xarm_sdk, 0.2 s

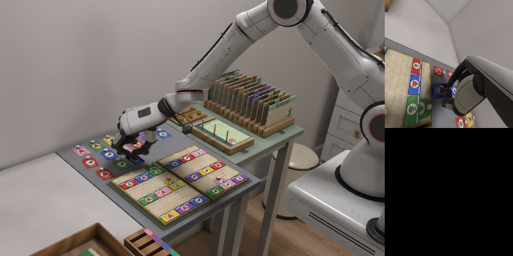R 710 255 45, 26 1 -97, 48 87 14, 0, tips 24 52 155, 26 79 157, 9 63 90, -14 58 81, -31 58 73. Base. Camera -253 1001 825, 60 -64 -48, -69 -72 9
arm.set_servo_cartesian([709.6, 255.2, 44.8, 171.9, 12.8, 149.3])
arm.set_gripper_position(0)
arm.move_thumb(24.0, 51.8, 155.1)
arm.move_index(25.9, 78.9, 156.9)
arm.move_middle(9.5, 62.7, 90.4)
arm.move_ring(-14.2, 58.1, 80.9)
arm.move_little(-30.5, 58.2, 73.1)
base.move(0.0, 0.0, 0.0)

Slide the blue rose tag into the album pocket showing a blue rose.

arm.set_servo_cartesian([692.2, 269.4, 34.8, 171.8, 13.5, 148.5])
arm.move_thumb(25.3, 63.9, 149.5)
arm.move_index(27.9, 67.4, 150.7)
arm.move_middle(9.5, 63.6, 88.7)
arm.move_ring(-14.1, 60.1, 80.1)
arm.move_little(-30.5, 59.1, 72.3)
base.move(-0.1, 0.0, 0.0)
